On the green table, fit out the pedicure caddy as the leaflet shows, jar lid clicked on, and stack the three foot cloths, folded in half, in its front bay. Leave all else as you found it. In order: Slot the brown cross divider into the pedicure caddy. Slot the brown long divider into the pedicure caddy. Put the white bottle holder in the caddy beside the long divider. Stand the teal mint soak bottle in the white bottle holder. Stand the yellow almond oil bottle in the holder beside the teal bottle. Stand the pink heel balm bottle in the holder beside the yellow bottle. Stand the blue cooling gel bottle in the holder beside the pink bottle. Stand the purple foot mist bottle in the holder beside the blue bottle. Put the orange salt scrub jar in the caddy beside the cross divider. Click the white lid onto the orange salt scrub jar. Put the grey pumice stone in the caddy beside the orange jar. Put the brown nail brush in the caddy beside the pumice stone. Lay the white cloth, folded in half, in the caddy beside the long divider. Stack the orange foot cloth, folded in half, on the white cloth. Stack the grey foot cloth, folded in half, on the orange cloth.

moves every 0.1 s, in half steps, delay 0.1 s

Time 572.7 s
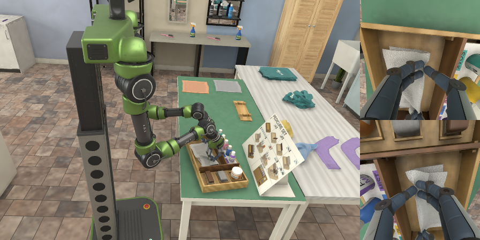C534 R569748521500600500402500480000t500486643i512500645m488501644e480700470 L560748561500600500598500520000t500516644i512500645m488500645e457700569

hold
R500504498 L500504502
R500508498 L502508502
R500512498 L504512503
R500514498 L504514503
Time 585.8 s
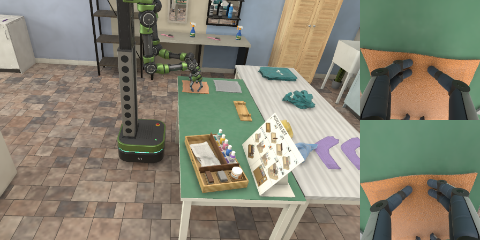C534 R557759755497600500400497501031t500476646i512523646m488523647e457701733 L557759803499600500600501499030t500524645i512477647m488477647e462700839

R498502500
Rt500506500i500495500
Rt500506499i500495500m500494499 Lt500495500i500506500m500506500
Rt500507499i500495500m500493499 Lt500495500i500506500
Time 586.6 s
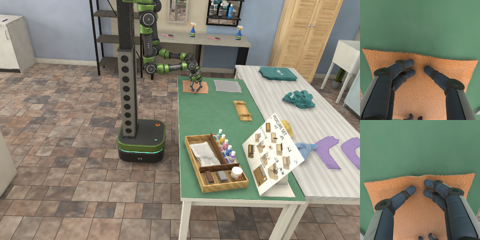C534 R557759756498600500400498501014t500483646i512516647m488513647e457701733 L557759803499600500600501499017t500516646i512480647m488484647e462700839

Rt500506500i500494500m500494500 Lt500494500
Rt500501499i500493499m500494499 Lt500494499m500506499
Ri500493499m500494500 Lt500493499m500507499
Rt500500499i500493499m500494499 Lt500493499
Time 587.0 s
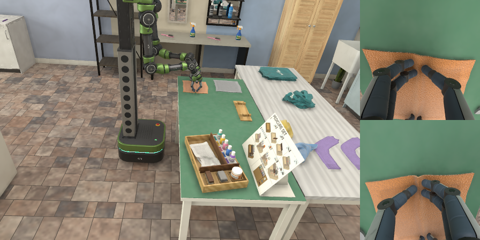C534 R557758756498600500400498501007t500485646i512511647m488508647e458701733 L557759803499600500600501499010t500511646i512479647m488489647e462700838

Ri500494500m500494500 Lm500505500
Ri500493499m500493499 Lt500500499m500506500
Ri500493499 Lm500507499
Ri500497498m500497498 Lm500508499
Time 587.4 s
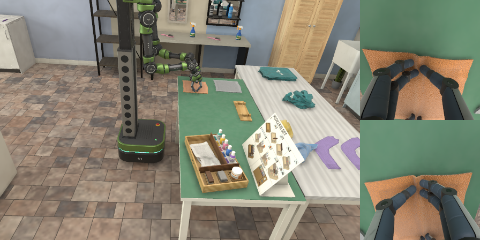C534 R557758756497600500400497501005t500484646i512507648m488505648e457701733 L557758803499600500600501499006t500508646i512480647m488491648e462700838

Rt500510496i500492496m500491496 Lt500491496i500506498m500508496
Rt500518492i500487493m500486492 Lt500483492i500512496m500513493
Rt500523489i500483492m500482491 Lt500477488i500516494m500518490
Lt500480489
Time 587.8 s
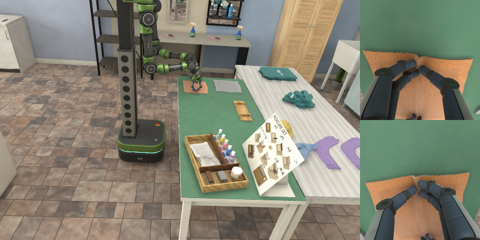C534 R557759756497600500400497501000t500486645i512503646m488503647e458701733 L557759803499600500600501499000t500506644i512485645m488492647e462701839

hold
Lt500481490
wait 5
R500494500 L498496502500500500500
R500484500 L496486502
R500474500 L496476502
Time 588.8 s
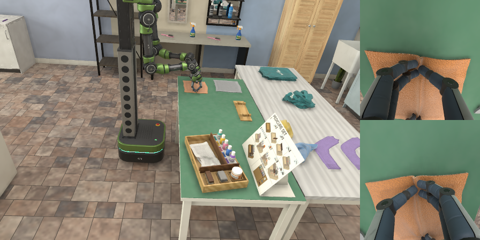C534 R557759756497600500400497501000t500486645i512502646m488503646e457701733 L557758803499600500600501499000t500505644i512488644m488492647e462701839

R498466498t500520490 L498468502
R498462500 L498464500
R496462498 L498462500
R498466500 L498466500
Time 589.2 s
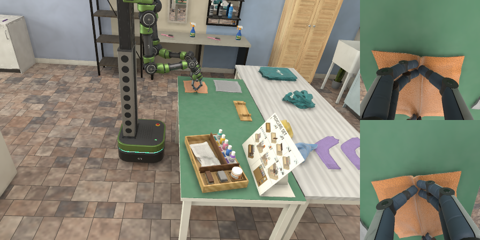C534 R557754756497600500400497501000t500487645i512502646m488503647e457701733 L557754803499600500600501499000t500505644i512488644m488492647e461701839

R498470500 L500470500
R500480500 L500480502
hold
hold
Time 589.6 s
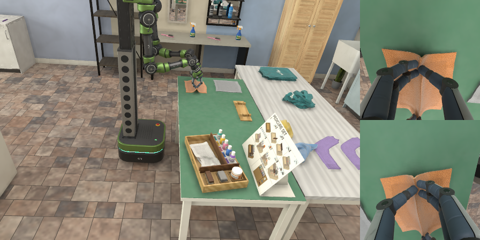C534 R557749756497600500400497501000t500487645i512502646m488503647e458701733 L557750803499600500600501499000t500505644i512488644m488492647e462701839

hold
hold
R498488500 L498488500
R498476500 L498476500
R498462500 L498462500
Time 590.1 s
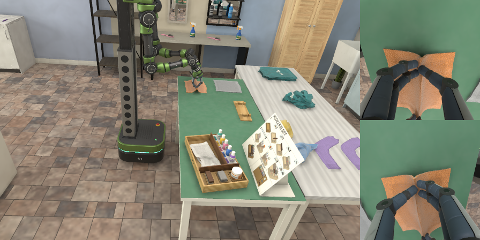C534 R557749756497600500400497501000t500487645i512502646m488503647e458701733 L557749803499600500600501499000t500505644i512488644m488492647e462700838

R498454500 L498456500
R498448498 L498448500
R498444498 L498444500
R496440500 L498438502
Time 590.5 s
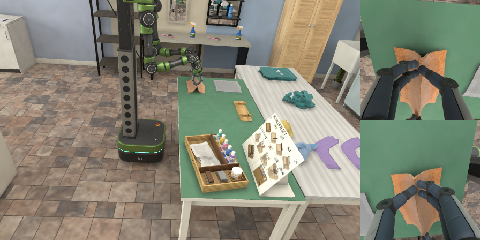C534 R557742756497600500400497501000t500487645i512502646m488503647e459701734 L557742803499600500600501499000t500505644i512488644m488492647e463700838

R496438502 L498436504
R494436506 L498434508
R492434510 L497434512
R491434514 L497436516
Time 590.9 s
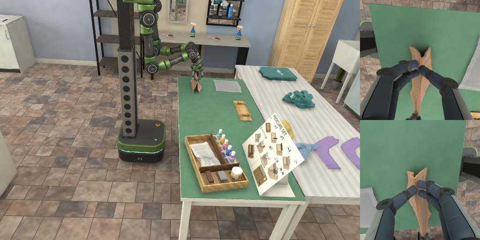C534 R557733756497600500400497501000t500487645i512502646m488503647e460701734 L557733803499600500600501499000t500505644i512488644m488492647e464700837

R489438517 L497438518
R491442514 L497442516
R491446512 L497446514
R494452508 L498452510
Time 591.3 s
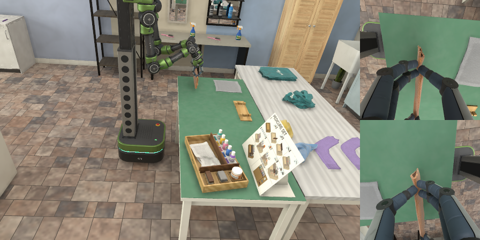C534 R556723758498600500400498501000t500487645i512502646m488503647e463700735 L557723805499600500600501499000t500505644i512488644m488492647e466700837

R494458504 L498460508
R496472502 L498472504
hold
hold
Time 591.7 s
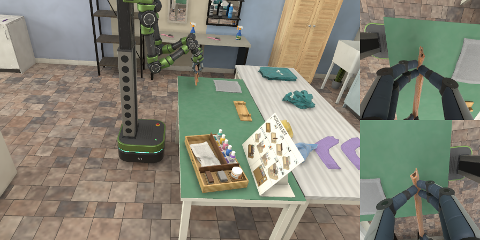C534 R555716759497600500400497501000t500487645i512502646m488503647e466700736 L557716807499600500600501499000t500505644i512488644m488492647e469699836

hold
hold
hold
hold
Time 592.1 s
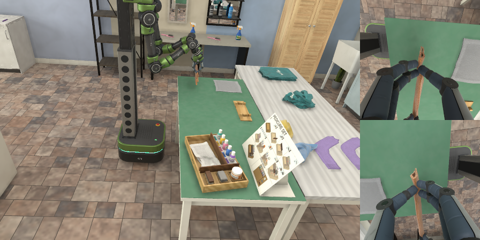C534 R555715759497600500400497501000t500487645i512502646m488503647e466700736 L557715807499600500600501499000t500505644i512488644m488492647e469699836

hold
hold
hold
hold
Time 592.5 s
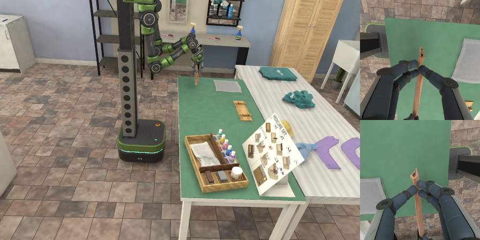C534 R555715759497600500400497501000t500487645i512502646m488503647e466700736 L557715807499600500600501499000t500505644i512488644m488492647e469699836

hold
hold
hold
hold
hold
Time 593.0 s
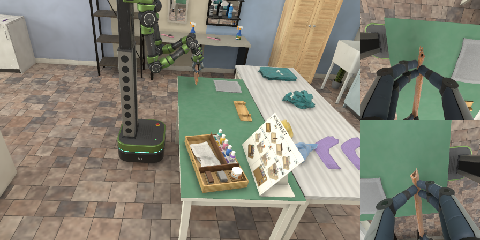C534 R555715759497600500400497501000t500487645i512502646m488503647e466700736 L557715807499600500600501499000t500505644i512488644m488492647e469699836

B500498500
B500495501
B499490501
B498486501
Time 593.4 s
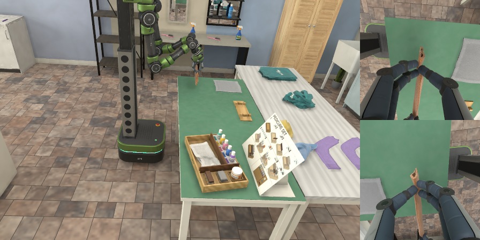C534 R555715759497600500400497500000t500487645i512502646m488503647e466700735 L557715806499600500600501499000t500505644i512488644m488492647e469699835

B498481502
B498477502
B498473503
B498469503
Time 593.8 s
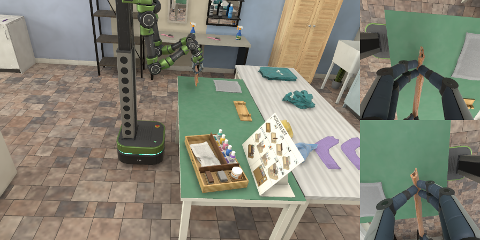C534 R554715752497600500400497500000t500487645i512502646m488503647e466700728 L556715799499600500600501500000t500505644i512488644m488492647e468699827

B497465504
B497462504
B496458504
B496455504
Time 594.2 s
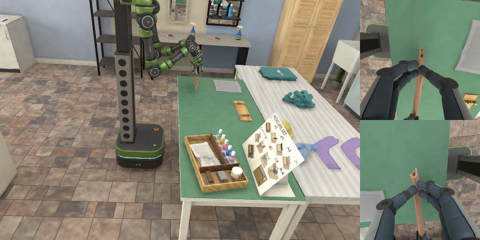C534 R553715739497600500400497499000t500487645i512502646m488503647e465700714 L555715786499600500600501501000t500505644i512488644m488492647e466699813

B496451505
B496448506
B495445506
B495442506
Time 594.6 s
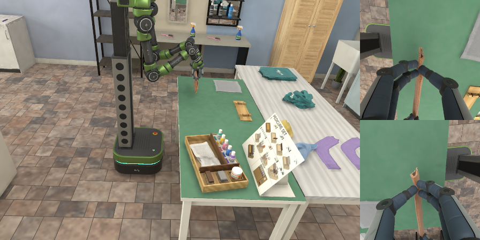C534 R552715720497600500400497497000t500487645i512502646m488503647e464700693 L553715767499600500600501502000t500505644i512488644m488492647e464699793

B495439506
B495437506
B495435506
B495433507
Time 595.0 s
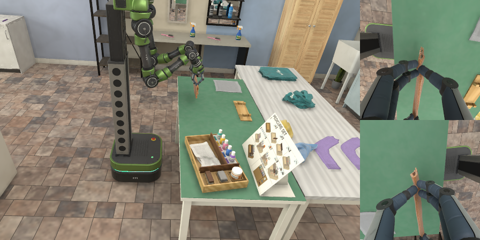C534 R551715696497600500400497496000t500487645i512502646m488503647e464700668 L551715743499600500600501504000t500505644i512488644m488492647e462699768

B494431507
B494430507
B494429507
B494428508
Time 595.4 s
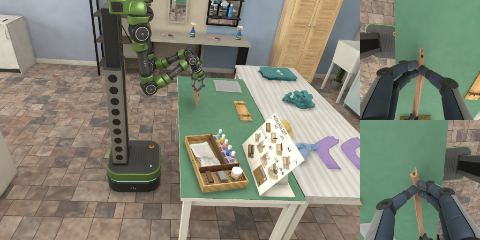C534 R551715669497600500400497494000t500487645i512502646m488503647e464700639 L550715716499600500600501506000t500505644i512488644m488492647e460699739

B494426508
B494426508
B494426507
B494426507
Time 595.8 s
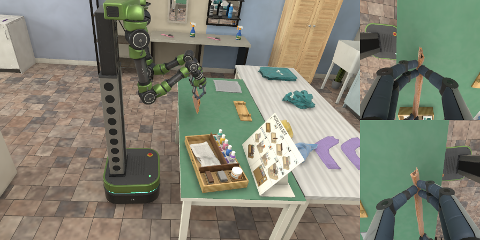C534 R550715640497600500400497491000t500487645i512502646m488503647e464700608 L548715687499600500600501508000t500505644i512488644m488492647e458699708

B494426508
B494427508
B494428507
B494428507
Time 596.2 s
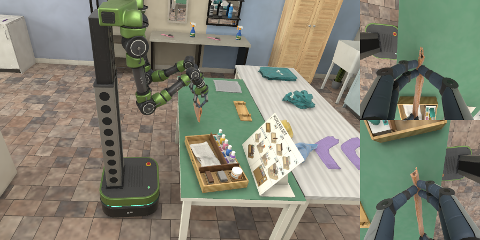C534 R551715611497600500401497489000t500487645i512502646m488503647e466700577 L548715658499600500599501511000t500505644i512488644m488492647e457699677

B495429507
B495431507
B495433507
B494435507
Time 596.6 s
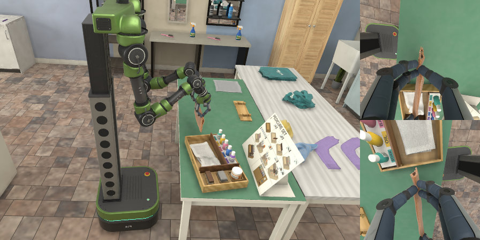C534 R552715582497600500401497487000t500487645i512502646m488503647e468700548 L548715630499600500599501513000t500505644i512488644m488492647e457699647

B494437507
B495440506
B496442506
B496445505
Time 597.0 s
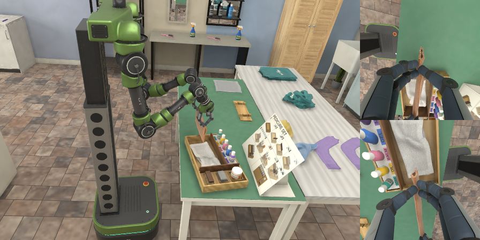C534 R554715558497600500401497485000t500487645i512502646m488503647e470700521 L549715605499600500599501515000t500505644i512488644m488492647e457699620

B495448505
B496451505
B496454505
B496458504
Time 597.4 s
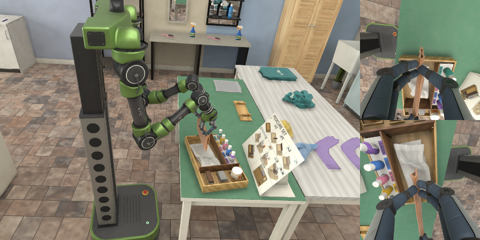C534 R556715537497600500401497483000t500487645i512502646m488503646e472700499 L550715584499600500599501516000t500505644i512488644m488492647e458699597

B497462504
B497465504
B497469503
B498473503
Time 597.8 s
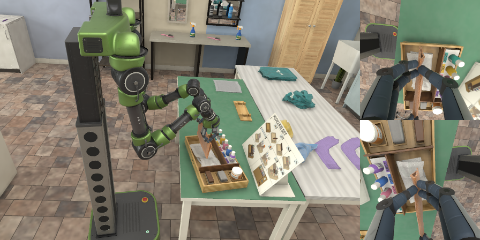C534 R557715521497600500402497482000t500487645i512502646m488503646e474700482 L551715568499600500598501518000t500505644i512488644m488492647e459699581

B499477502
B498482502
B498486502
B499490501
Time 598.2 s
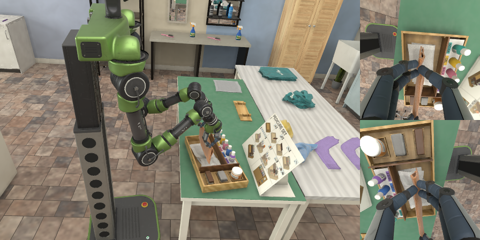C534 R558715512497600500402497481000t500487645i512502646m488503646e476700473 L552715559499600500598501518000t500505644i512488644m488492647e460699571

B500494500
hold
hold
hold
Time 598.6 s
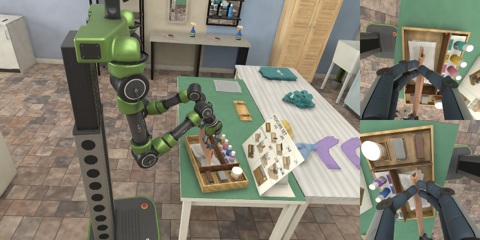C534 R559715509497600500402497481000t500487645i512502646m488503646e476700470 L552715556499600500598501518000t500505644i512488644m488492647e460699568

hold
hold
hold
hold
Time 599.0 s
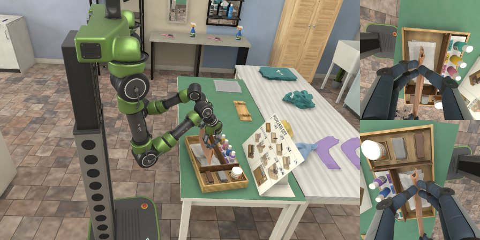C534 R559715510497600500402497481000t500487645i512502646m488503646e476700470 L552715557499600500598501518000t500504644i512488644m488492647e460699568

hold
hold
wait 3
R491500503 L491500503
R487502508 L485502508
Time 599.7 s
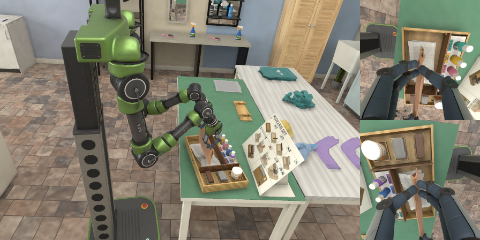C534 R559715510497600500402497481000t500487645i512502646m488503646e476700470 L552715556499600500598501518000t500504644i512488644m488492647e460699568

R480504513 L478504513
R475506517500500498500 L473506516
R469510518 L469508518
R467514515500498498500 L465510515500498498500
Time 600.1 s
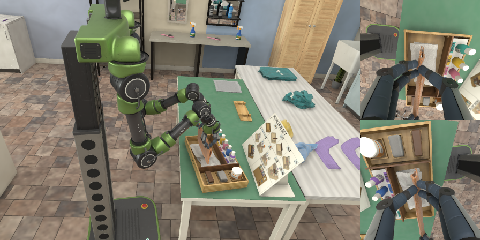C534 R556716512498600500402498481000t500487645i512502646m488503646e475700469 L549716558499600500598501518000t500504644i512488644m488492647e457700569

R466516509500498498500 L464514511
R467518503 L465516507
R466520497500500498500 L465518501
R468522495500500498500 L466520497
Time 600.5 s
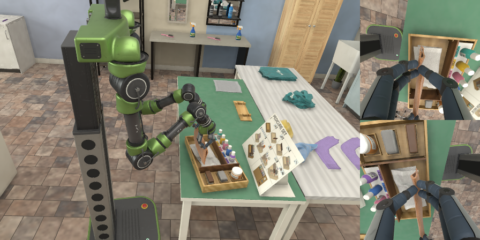C534 R551719513499600500402499480000t500487645i512502646m488503646e470701467 L543719560500600500598500519000t500504644i512488644m488492647e451701570

R472524496 L470524496
R478528497500498498500 L474528496500498500500
R488532496 L484532498
R500534498 L494534499
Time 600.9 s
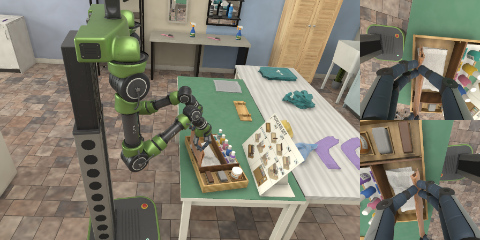C534 R547723513500600500402499480000t500487645i512502646m488503646e465701464 L539723559500600500598500520000t500504644i512488644m488492647e445701571

R512530502500500498500 L508532501
R522526503 L518528505
R528522504 L525522506
R530518504 L529518506
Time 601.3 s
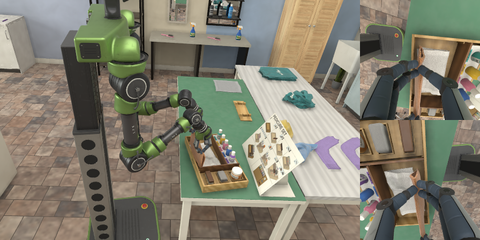C534 R549728513500600500402500480000t500487645i512502646m488503646e464701463 L540728560500600500598500520000t500504644i512488644m488492647e443701571

R531516507 L531518507502500498500
R531516507 L531518507
R531518507 L531518507
R532518505 L531518509
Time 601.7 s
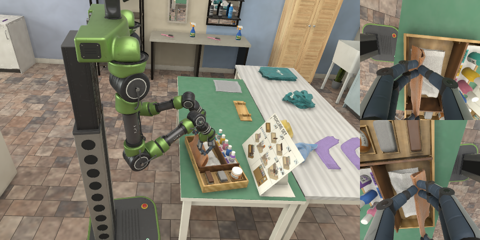C534 R554731514500600500402500480000t500487645i512502646m488503646e467701465 L546731561500600500598500520000t500504644i512488644m488492647e447701571

R532518505 L531518507
R530520504 L531518507
R529520506 L529522506
R527520506 L527522506
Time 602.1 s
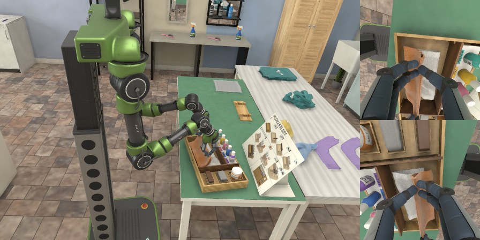C534 R559734515500600500402500480000t500487645i512502646m488503646e471701467 L551734562500600500598500520000t500504644i512488644m488492647e451701570

R528522504 L527522506
R526524504 L525524506
R526524504 L525526506
R526526504 L525526506
